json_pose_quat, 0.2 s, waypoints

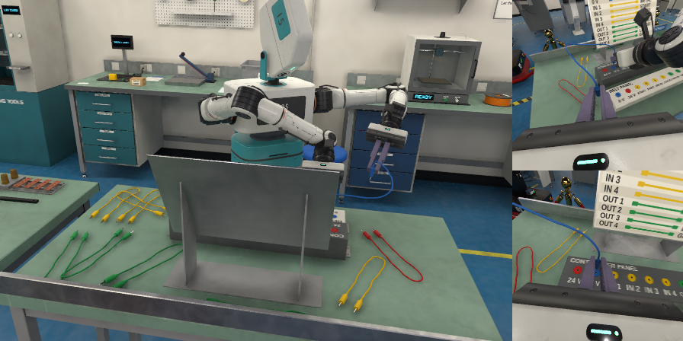R 558 -90 131, 65 -46 -60, -58 -82 0, 12. L 496 155 210, 46 -69 -56, -80 -60 8, 13. Base. Camera 1451 -746 725, -82 41 -39, 43 90 3
{"right": {"position": [0.558, -0.090, 0.131], "rotation": [0.136, 0.852, -0.271, 0.427], "gripper": 0.012}, "left": {"position": [0.496, 0.155, 0.210], "rotation": [0.241, 0.797, -0.379, 0.403], "gripper": 0.013}, "base": [0.000, 0.000, 0.000]}

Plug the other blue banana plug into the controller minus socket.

{"right": {"position": [0.558, -0.090, 0.129], "rotation": [0.135, 0.852, -0.271, 0.427], "gripper": 0.000}, "left": {"position": [0.497, 0.154, 0.204], "rotation": [0.223, 0.782, -0.407, 0.415], "gripper": 0.000}}
